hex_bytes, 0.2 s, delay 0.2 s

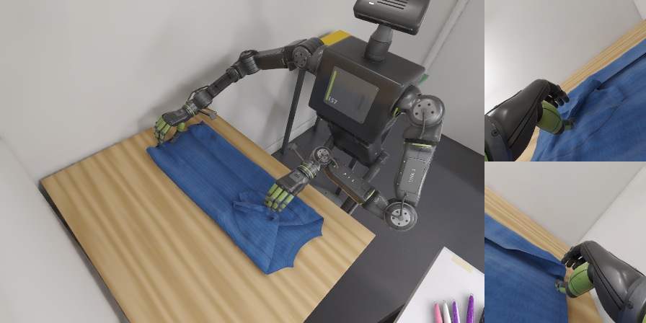R -246 836 863, -41 82 -40, -60 -58 -56, 36, tips 15 21 124, 21 72 125, 4 72 125, -12 72 121, -28 74 109. L 155 819 571, -41 83 -37, 63 55 55, 36, tips 15 -21 125, 21 -72 125, 4 -73 125, -12 -73 121, -27 -75 109. Base. Camera 875, 5 74 68, 100 -6 0

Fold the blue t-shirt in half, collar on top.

8067B67A989781180AA1B80080080080080080080080080080080080080080080080D8607AC76E817832A0D800800800800800800800800800800800800800800800800800800
